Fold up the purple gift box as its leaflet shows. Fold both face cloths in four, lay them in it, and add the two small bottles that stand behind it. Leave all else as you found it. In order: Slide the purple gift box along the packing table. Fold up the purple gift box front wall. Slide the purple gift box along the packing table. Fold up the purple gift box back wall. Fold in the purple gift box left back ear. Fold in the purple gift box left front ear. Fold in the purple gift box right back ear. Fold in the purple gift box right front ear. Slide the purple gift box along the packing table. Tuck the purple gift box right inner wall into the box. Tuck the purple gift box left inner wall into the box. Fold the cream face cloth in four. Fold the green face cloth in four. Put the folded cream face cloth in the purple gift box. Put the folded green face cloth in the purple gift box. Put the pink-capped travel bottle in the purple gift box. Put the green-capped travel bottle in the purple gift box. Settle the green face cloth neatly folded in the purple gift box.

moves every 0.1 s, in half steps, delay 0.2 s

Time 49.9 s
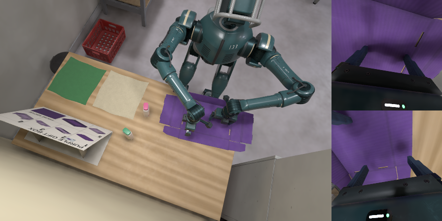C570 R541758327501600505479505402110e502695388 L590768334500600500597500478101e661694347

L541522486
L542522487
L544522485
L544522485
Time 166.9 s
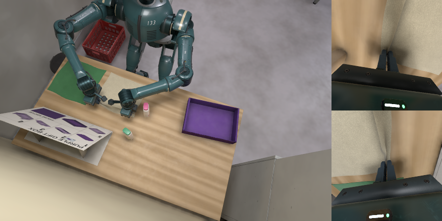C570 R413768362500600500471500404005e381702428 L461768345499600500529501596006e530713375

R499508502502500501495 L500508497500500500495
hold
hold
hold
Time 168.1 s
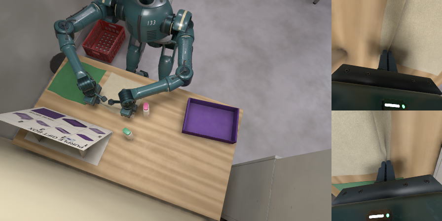C570 R413768362499600501471501404002e382703428 L461768345499600499529501596002e530713375

R505478516497500500500 L505480514
R507466520 L507468518498500499500
R509462522496502499500 L508466519497500500500
R510462520496502499500 L508468519497500500500
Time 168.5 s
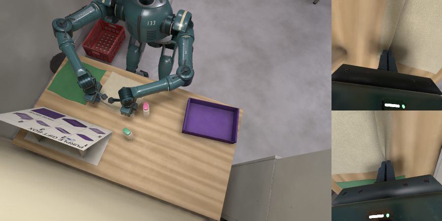C570 R414765364499600500471499404002e380701430 L462765347500600499530501595002e531712376

R509464522496500502500 L507468520496500502500
R509466524495500504500 L509468522496500502500
R511466526493500502500 L510468520494500501500
R510468527493500502500 L509470522493500502500
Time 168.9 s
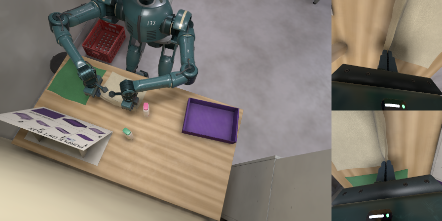C570 R416757369498600496471496405002e377696433 L464758351499600496530504595002e535708376

R511470528493502502500 L509472524492502504500
R513472530490502503500 L511474526490502503500
R513478532489500504500 L511480526490500503500
R514484535489500504500 L511484528488500503500
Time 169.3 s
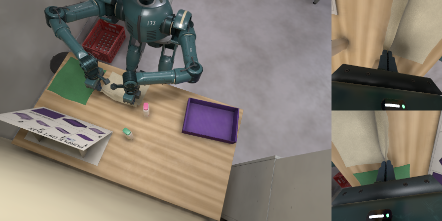C570 R418751375497599491470490405002e374692438 L466752356497599490530510595002e540705376

R514494535488502503500 L513494530486502505500
R515502536486502505500 L513502532486502505500
R514512535486502505500e491488518 L513510532488502503500
R513518532489500504500e494490515 L513516530488500503500
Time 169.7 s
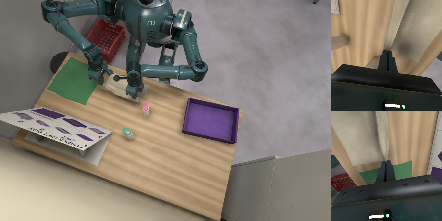C570 R421748382494598481470480407002e371688443 L468749362494598481530520593002e546703377

R512522531489500504500 L511522526489500504500
R512526531489502504500 L511524526489502504500
R511528528488502503500 L510526523488502503500
R511532526489500504500 L509530522489500502500
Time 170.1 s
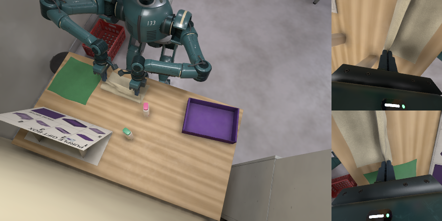C570 R424752390490595472470470410002e369687447 L471754369490595471530530590002e551704378

R509536524490500503500 L508532519490500503500
R509536522490500503500 L508532516492500504500
R507532518493502502500 L508528516493502502500
R505528516495502504500 L506524515493502502500
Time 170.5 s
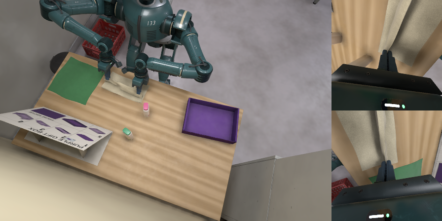C570 R426759394488593465470463412002e369688447 L473759373488593465530537588002e553706378

R505522514495500504500 L504520511494500501500
R504516508496500502500 L502514507496500499500
L500508503497500500500
R499502502 L502502501
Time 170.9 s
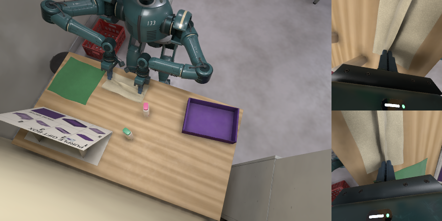C570 R428764398486591461471458414002e369690445 L474764376487591461530541586002e553709378

hold
hold
R502500501498500499512 L500500500500500500512
R502498504500500500526 L502498501500500500526
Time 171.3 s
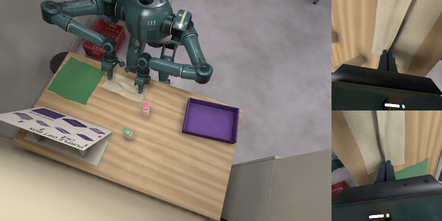C570 R428764398486591461470458414002e369690445 L474764376487591460530542586002e554709378

R502496507 L502496507
R502494507500500500527 L504494508500500500527e499490502
R503494510 L503492510
R503494510 L503492510
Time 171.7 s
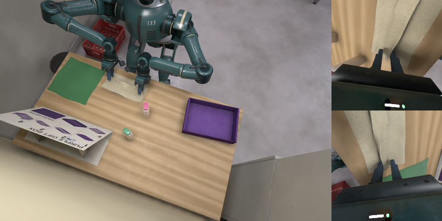C570 R428764399486591461470458414031e369690445 L474764377487591460530542586031e554708378

hold
hold
R500498500
hold
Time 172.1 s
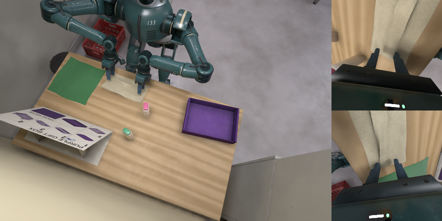C570 R428763400486591461470458414040e369689445 L475763378487591460530542586040e554707378

R500500500
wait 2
R498496496506500499500 L498496496504500498500
R497492490511500496497 L496492492511500496496
R495488484518500493500 L495488486519500494500
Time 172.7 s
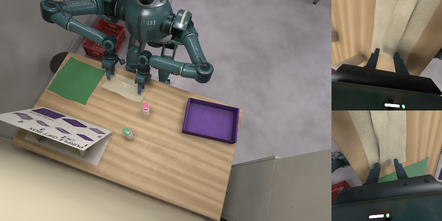C570 R428763400486591461470459414040e369689446 L475763378487591461530542586040e554707378

R493486480523498492496 L493488482523498492500
R490490470526498489500e502502497 L491492476526498492500
R488498463526500489500 L489496472527500490497
R486502459524500491500 L490502470527502490500
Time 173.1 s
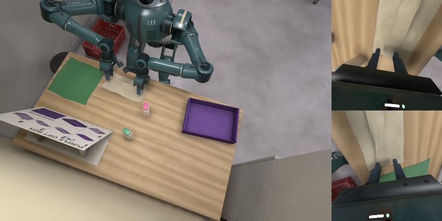C570 R427761397490595472469470410034e368689446 L474761375491595472531530590036e553707378

R486506459524500491500 L491506468526500492500
R486512465523500492500 L492512471522500494500
R489516472519500494497 L492518477518500493500
R493518482510500497500 L495520486
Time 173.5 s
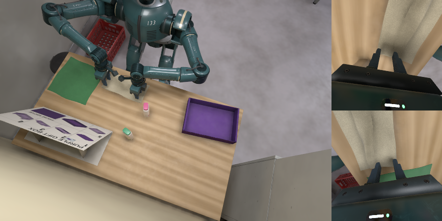C570 R424761388498600493468493406034e371693441 L472761368498600494532507594033e547709377

R498518493 L498520493
R500512500 L500512500500500500500
L500504500
hold
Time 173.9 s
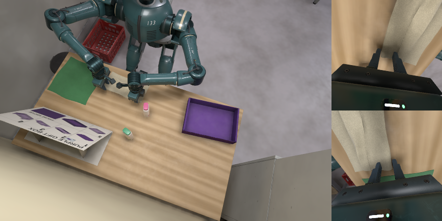C570 R423765385500600500468500405031e372696438 L471765366500600500532500595033e545710376

hold
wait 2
R501504506501500498500 L502502504
R503506510 L503504510
R501504508 L504504508
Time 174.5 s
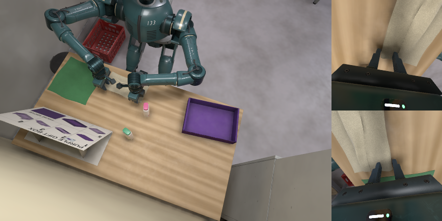C570 R423765385500600500468499405031e372696438 L471765366500600500532500595033e545711376

L502502504
hold
hold
hold
R500502500 L500502500
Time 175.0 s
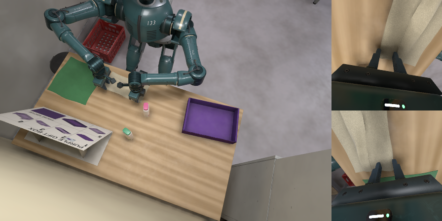C570 R423766387500600500468500405031e371696439 L471766367500600500532500595033e546711376

R500506500 L500506500
R500508500 L500508500
R500508500 L500508500
R500508500 L500506500
R500508500 L500506500500500500497
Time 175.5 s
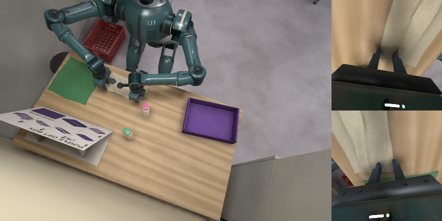C570 R423767386500600500468500405031e371697439 L471767367500600500532500595033e546712376

R500506500 L500508500500500500496
R500506500 L500508500500500500509
R500508500
R500508500500500500495 L501508498500500500496
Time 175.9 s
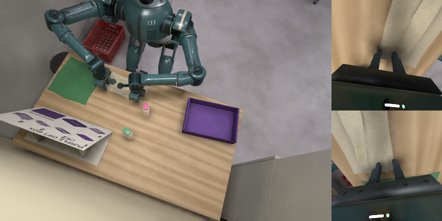C570 R423768387500600500468500405031e371697439 L471768367500600500532500595029e546712376

hold
R500506500
hold
R500506497500500500495 L500506497500500500495
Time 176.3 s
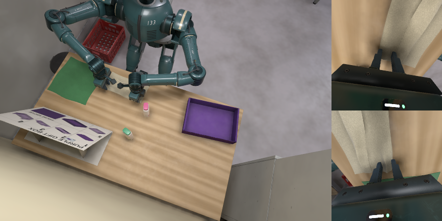C570 R423768387500600500468500405026e372697438 L471768367500600500532500595026e546712376

hold
R498506499
hold
R498506499500500500495 L500508500499500502495
hold
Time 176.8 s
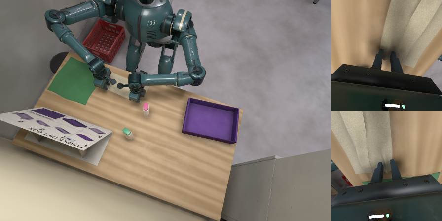C570 R423768387500600500468500405021e372697438 L471768367500600500532500595021e545712376

hold
L500506497
R500508500500500500494 L500506497500500500494
hold
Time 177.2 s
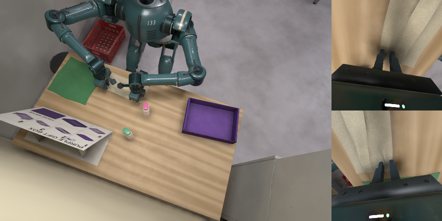C570 R423768387500600500468501405017e372697438 L471768367500600500532500595016e546712376

R500506500 L500508500
hold
R498506499500500500494 L501508498500500500495
R498506499500500500494 L501506498500500500495
hold
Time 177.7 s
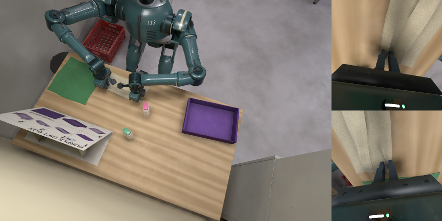C570 R423768386500600500468500405003e372697438 L471768367500600500532500595003e546712376

R499508502
L500508500
R499506502
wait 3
L501506498
R497508500
hold
L500508500
R499506502
hold
hold
R498508499
hold
hold
R499506502
hold
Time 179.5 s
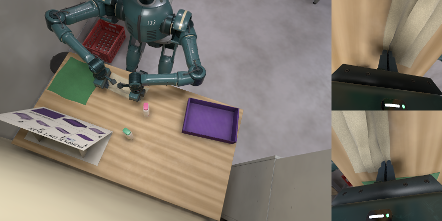C570 R423768386500600500468500405003e372697438 L471768367500600500532500595003e546712376

hold
L501506498
R498508499
hold
L501508498
R499506502
hold
hold
R498508499
hold
hold
R497506500
hold
hold
hold
R498508499
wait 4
R499506502
hold
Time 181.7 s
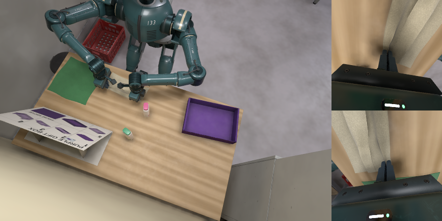C570 R423768387500600500468500405003e372697438 L471768367500600500532500595003e546712376

hold
R498508499
hold
hold
R497506500
hold
hold
R498508499
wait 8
R500496503 L502498501
R500484507 L502486504
R503466512 L503472510
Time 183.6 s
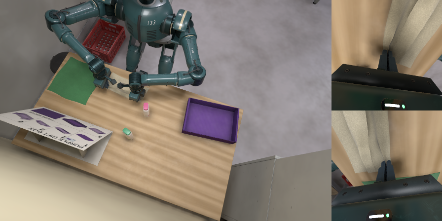C570 R423768387500600500468500405003e372697438 L471768367500600500532500595003e546712376

R505452516 L504460515501500498500
R509450522 L507456518
R510454527 L508460523
R512460534 L511466528
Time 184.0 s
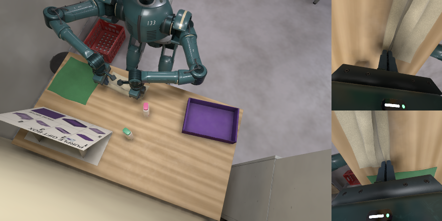C570 R424760389500600500468500405003e371694440 L472761369500600500532500595003e546710377

R514466538 L513470532
R514474538500500500500 L512478531
R514482535 L510484530
R511488528 L509490524
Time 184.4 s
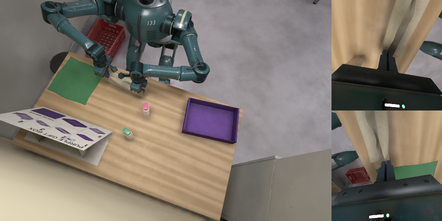C570 R427752397500600500468500405003e370690444 L474754376500600500532500595003e548706377

R508494519 L508492516
R504496508 L504496508
hold
R500500500
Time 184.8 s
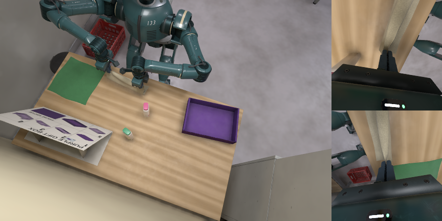C570 R429750402500600500468500405003e369688446 L476752380501600500532500595003e550705378

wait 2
R498502493 L496502495
R495504486 L495504486
R492508477e506500492 L493506480
R490510473e507502490 L491508476499500502500
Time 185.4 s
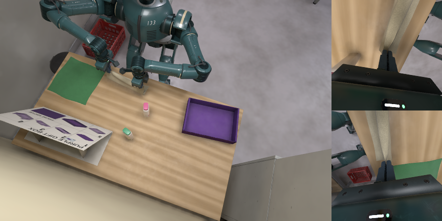C570 R428750401500600500467500405003e369688446 L476752379501600500532499595003e550705378

R490514470e506506489 L490512473
R490518473 L492516474
R491520478 L491518478
R493520482 L492516484
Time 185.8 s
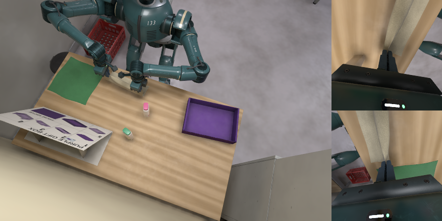C570 R427752395500600500468500405003e370689444 L474754374500600500532500595003e549706377

R495514486 L494512488
R497510490 L496510492
L498506496
R498502499
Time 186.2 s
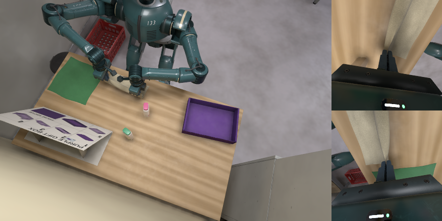C570 R425756392500600500468500405003e371691442 L472757371500600500532500595003e547708377

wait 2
R500502497 L500502497
R498506493 L499504494
R497512490 L497508490
R497514488 L497512488
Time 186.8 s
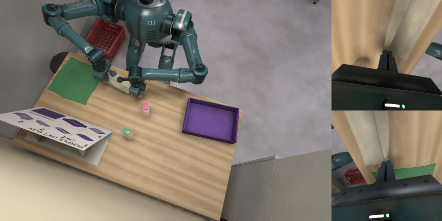C570 R425756391500600500468500405003e371692442 L472758370500600500532500595003e547708377

R495514486 L497514488
R494516485 L497512488
R495516486 L496512489
R497516488 L496514489
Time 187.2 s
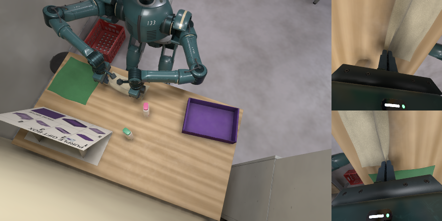C570 R424759389500600500468500405003e371693441 L472760368500600500532500595003e546709377

R497518490 L497516490
R497518490 L496516492
R497518490 L498516493
R497518490 L498516493
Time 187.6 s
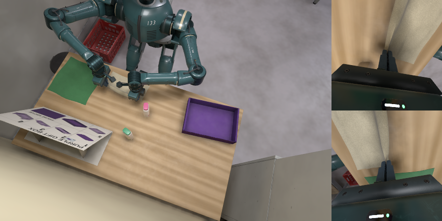C570 R423763386500600500468500405003e372695439 L471763366500600500532500595003e545711376

R500516497 L500512500
R502512504 L502508507
R506506512 L506504512
R505502516 L506502515
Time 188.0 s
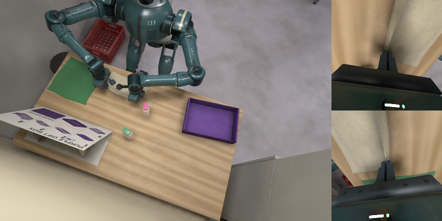C570 R423766385500600500468500405003e372697438 L470766365500600500532500595003e545712376

R507500518 L506502515
R506500515 L505500514
R507500510 L504500511
R504500508
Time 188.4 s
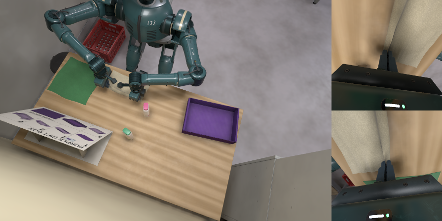C570 R424767388500600500468500405003e371697439 L472767368500600500532500595003e546712376

L500500503
hold
hold
hold
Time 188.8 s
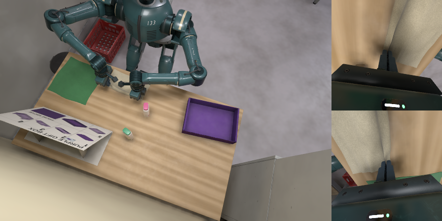C570 R425767390500600500468500405003e371697439 L472767369500600500532500595003e547712376

R500502500 L500502500
R500506500 L500506500
R500508500 L500508500
R500506500 L500508500
R500506500 L500506500
hold
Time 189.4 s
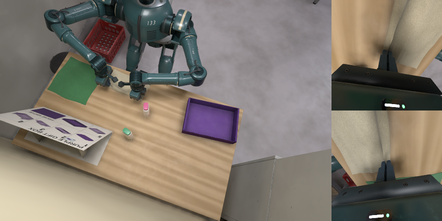C570 R425768389500600500468500405003e371698439 L472768369500600500532500595003e547713376

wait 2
R500504503500500500509 L502506501500500500509
R502504507 L504504505
R503504510500500500510 L504504508500500500514
R501504508 L504504508
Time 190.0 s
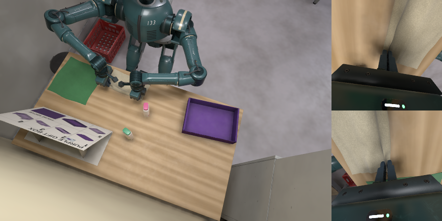C570 R425768390500600500468500405011e371698439 L472768370500600499532501595011e547713376

R501504506500500500505 L502504507501500498505
R501504506 L502504507
R502504507502500501507 L502504507500500500507
R502504507 L502504507
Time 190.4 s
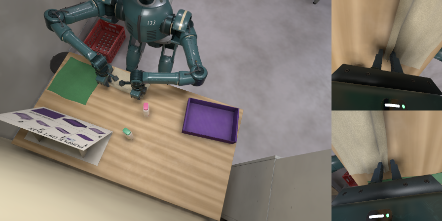C570 R426768391500600500468500405021e370697439 L473768371500600500532500595021e548713377

R502504507500500500500 L501502506
R499500504 L500500503
R499500502 L502498501
hold
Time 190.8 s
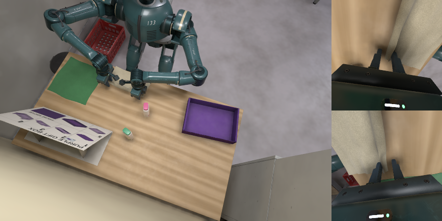C570 R426768392500600500468500405028e371697440 L473768372500600500532500595028e548713377

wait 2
R500498500 L500498500
R500492500 L500490500
R500484503500500500484 L500484503502500501484
R503484512 L503484510
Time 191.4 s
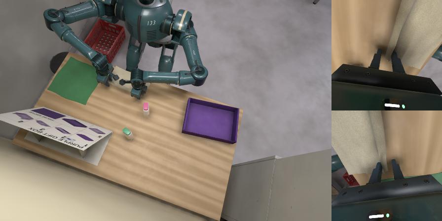C570 R426768393500600500468500405028e370697440 L473767372500600500532500595028e548713377

R507490520 L507492518
R506498515 L505498514
R504504505 L501504506
R500510500 L500510500
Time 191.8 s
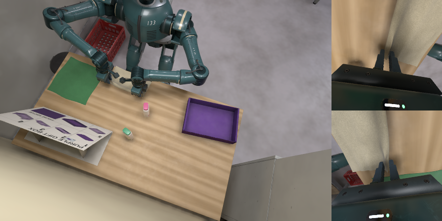C570 R427765395500600500468500405012e370696441 L474765375500600500532500595012e550712377

R500514500 L500514500
R500516500 L500516500
R500514500 L500514500
R500508500 L500508500
